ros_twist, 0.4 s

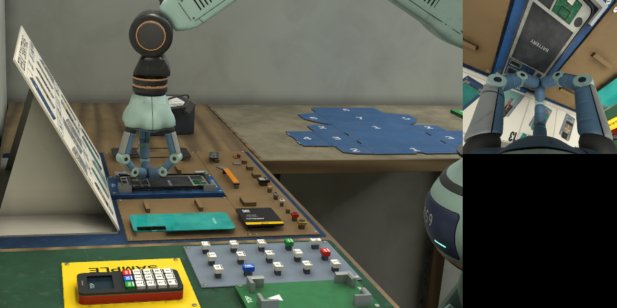R 591 -32 32, 0 0 -100, -12 99 -1, 5, tips 0 -10 132, 9 6 132, -10 6 132. Base. Camera 622 1274 435, -13 -96 -26, -99 12 6

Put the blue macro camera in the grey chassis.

twist: {linear: {x: 0.003, y: -0.001, z: 0.000}, angular: {x: 0.00, y: 0.00, z: 0.00}}
gripper: {position: 0.003}
thumb: {thumb_x: 0.000, thumb_y: 0.000, thumb_z: 0.000}
index: {index_x: 0.000, index_y: 0.000, index_z: 0.000}
middle: {middle_x: 0.000, middle_y: 0.000, middle_z: 0.000}
cmd_vel: {linear: {x: 0.000, y: 0.000}, angular: {z: 0.000}}
